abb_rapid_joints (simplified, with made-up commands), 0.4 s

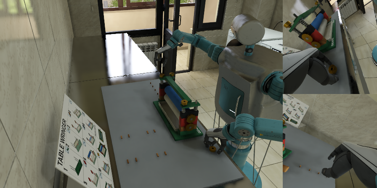R joints 112 96 -79 131 78 -68 54, 447 -372 184, 18 21 -96, 97 -20 14, 21, tips 15 22 124, 15 72 126, 6 43 74. L joints 104 83 -101 124 101 -49 -26, 417 280 27, 0 0 -100, -50 87 0, 25, tips 15 -19 124, 15 -75 125, 6 -43 74. Torso joints 241. Base. Camera 889 865 713, -21 -84 -50, -97 25 -2
T_ROB_R: MoveAbsJ [112.3,96.0,-79.3,131.1,78.5,-68.1,53.9], v10, fine, tool0;
T_ROB_R: g_MoveTo 21.0;
T_ROB_R: Set_thumb [14.6,21.8,124.2];
T_ROB_R: Set_index [15.4,72.2,125.5];
T_ROB_R: Set_middle [6.2,43.5,74.2];
T_ROB_L: MoveAbsJ [104.0,83.1,-101.1,123.6,101.3,-49.2,-26.0], v10, fine, tool0;
T_ROB_L: g_MoveTo 25.4;
T_ROB_L: Set_thumb [14.9,-18.8,124.1];
T_ROB_L: Set_index [15.5,-75.2,125.4];
T_ROB_L: Set_middle [6.4,-43.2,74.3];
Set_torso [241.1];
Set_base [0.0,0.0,0.0];

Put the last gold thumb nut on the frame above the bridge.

T_ROB_R: g_MoveTo 21.8;
T_ROB_R: Set_thumb [14.8,22.0,124.2];
T_ROB_R: Set_middle [6.2,43.7,73.7];
T_ROB_L: MoveAbsJ [104.0,83.1,-101.1,123.8,101.0,-49.3,-25.7], v10, fine, tool0;
T_ROB_L: g_MoveTo 8.8;
T_ROB_L: Set_thumb [15.0,-31.2,124.1];
T_ROB_L: Set_index [15.5,-62.7,125.4];
T_ROB_L: Set_middle [6.4,-43.1,74.3];
